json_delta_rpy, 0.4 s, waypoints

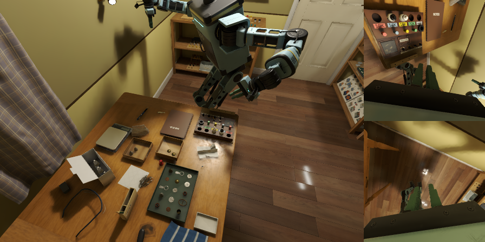R 438 -267 333, 0 0 -100, 1 -100 0, 23. L 172 570 234, 41 -53 -74, 44 -60 67, 9. Base. Camera 652 1223 843, -20 -66 -72, -96 30 0

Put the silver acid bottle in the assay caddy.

{"right": {"position": {"x": 0.0, "y": 1.3, "z": 0.5}, "rotation": {"roll": -0.1, "pitch": 0.0, "yaw": 0.0}}, "left": {"position": {"x": -0.2, "y": 1.2, "z": -0.5}, "rotation": {"roll": -0.1, "pitch": 0.0, "yaw": 0.0}, "grip": 0.09}, "base": {"forward": -34.6, "left": 42.5, "turn_left": -3.7}}
